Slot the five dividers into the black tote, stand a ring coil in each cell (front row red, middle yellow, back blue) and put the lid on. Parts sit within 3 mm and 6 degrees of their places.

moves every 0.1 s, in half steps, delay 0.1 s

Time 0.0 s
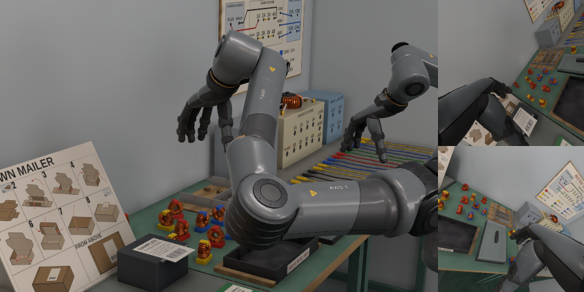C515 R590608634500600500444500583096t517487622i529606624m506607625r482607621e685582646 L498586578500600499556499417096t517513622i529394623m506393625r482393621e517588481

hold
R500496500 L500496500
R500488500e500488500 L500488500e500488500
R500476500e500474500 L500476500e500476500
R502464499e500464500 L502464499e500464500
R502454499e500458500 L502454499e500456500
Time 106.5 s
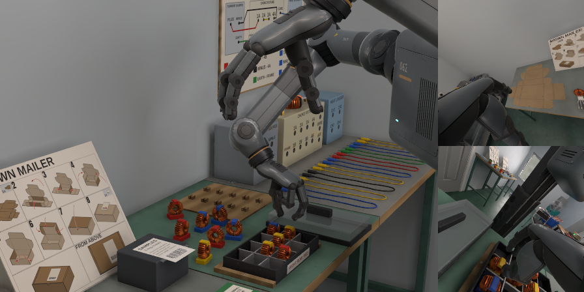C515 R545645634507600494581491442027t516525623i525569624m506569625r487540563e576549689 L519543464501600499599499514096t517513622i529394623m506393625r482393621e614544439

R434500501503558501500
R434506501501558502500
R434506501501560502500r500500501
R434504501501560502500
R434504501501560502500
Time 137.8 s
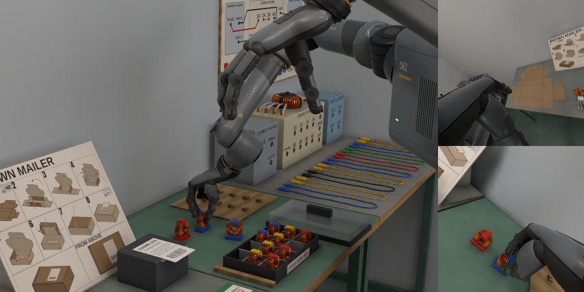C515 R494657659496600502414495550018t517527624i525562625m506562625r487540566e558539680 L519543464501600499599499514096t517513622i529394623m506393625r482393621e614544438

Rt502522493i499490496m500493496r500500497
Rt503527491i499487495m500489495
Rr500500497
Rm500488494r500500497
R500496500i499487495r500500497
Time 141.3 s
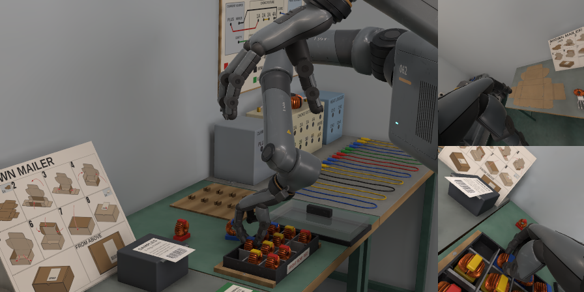C515 R523656615496600502413496550015t517530623i525561624m506562624r486543556e543548666 L519543464501600499599499514096t517513622i529394623m506393625r482393621e614544439

Rt500499500i500501500m500501500
Rt500498500i500501500m500501500
R502500499t500498500i500501500m500502500
R502496499t500498500i500502500m500502500
R500490500t500495500i501505500m500506500r500499502
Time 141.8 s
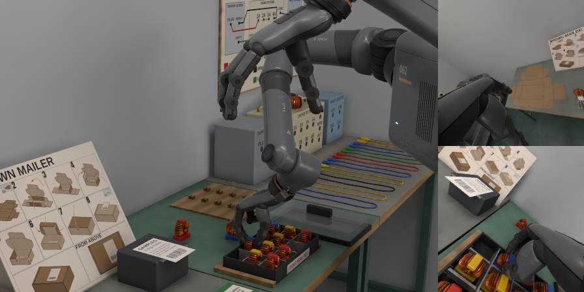C515 R523656615497600502413496550021t517527623i525564625m506564625r486543556e543548666 L519543464501600499599499514096t517513622i529394623m506393625r482393621e614544439

R500482500t500497500i501505500m500505500r500499505
R500462500r500497506
R499446503500504500500r500498506
R495452519502524499500r500499505
R491470536502544499500r500500504
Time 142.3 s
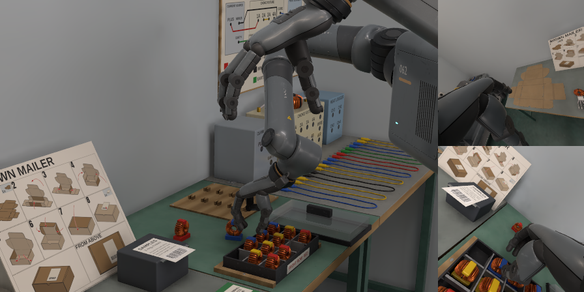C515 R523646617497600502417496556029t517524623i526569625m506569625r487540564e546542670 L519543464501600499599499514096t517513622i529394623m506393625r482393621e614544439

R484490547500556500500
R484502552500562500500
R485506553500562500500
R484506552500562500500
R486506553502562499500
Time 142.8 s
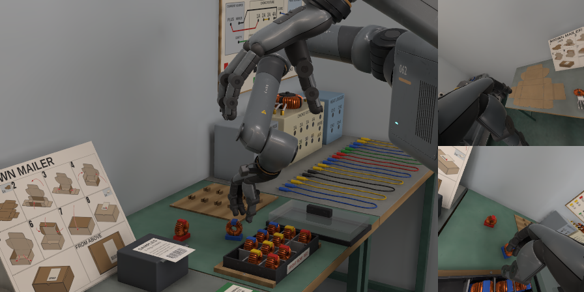C515 R519646631499600504461496592029t517524623i526569625m506569625r487540566e548544672 L519543464501600499599499514096t517513622i529394623m506393625r482393621e614544439

R485504553502562499500
R484504552500562500500
R485506549501560502500
R489520539501544502500
R492530524500528500500
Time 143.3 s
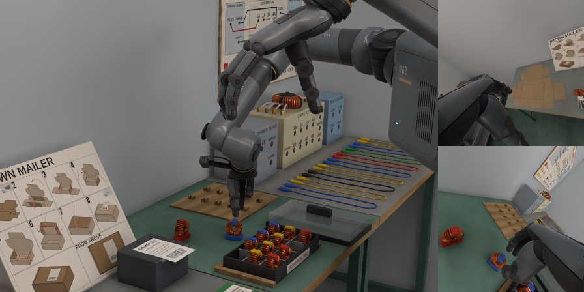C515 R515648644501600505515495599029t517524623i526569625m506569625r487540566e549547673 L519543464501600499599499514096t517513622i529394623m506393625r482393621e614544439

R498522512
R499506503500502500500
hold
hold
R499518503t500502500i500497500m500497500e493506492
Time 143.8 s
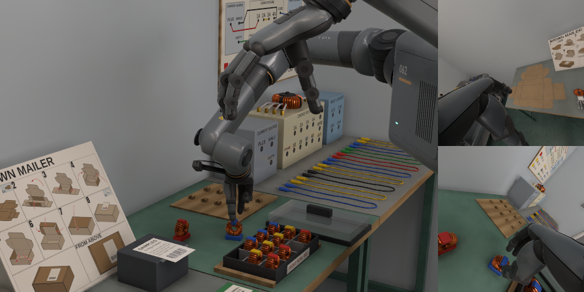C515 R514651645501600505520495598029t517524623i526569625m506569625r487540566e548549672 L519543464501600499599499514096t517513622i529394623m506393625r482393621e614544439

R498534505500498500500t500504500i500495500m500495500e489512489
R498530505t500504500m500495500
R499518503t500504500i500495500m500495500
Rt500503500i500495500m500495500
Rt500503500i500497500m500495500
